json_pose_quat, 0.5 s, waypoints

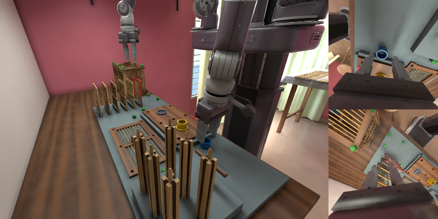R 370 -411 1047, 0 0 -100, -71 71 0, 34. L 333 148 853, -1 -15 -99, 99 13 -3, 52. Base. Camera 650 434 1137, -45 -79 -43, -86 51 -3
{"right": {"position": [0.370, -0.411, 1.047], "rotation": [0.001, -0.382, 0.924, 0.000], "gripper": 0.034}, "left": {"position": [0.333, 0.148, 0.853], "rotation": [0.045, 0.658, 0.749, -0.061], "gripper": 0.052}, "base": [0.000, 0.000, 0.000]}

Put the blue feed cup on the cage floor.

{"right": {"position": [0.371, -0.411, 1.047], "rotation": [0.000, -0.377, 0.926, 0.000]}, "left": {"position": [0.328, 0.157, 0.845], "rotation": [0.056, 0.703, 0.707, -0.055]}, "base": [0.001, -0.001, 0.000]}
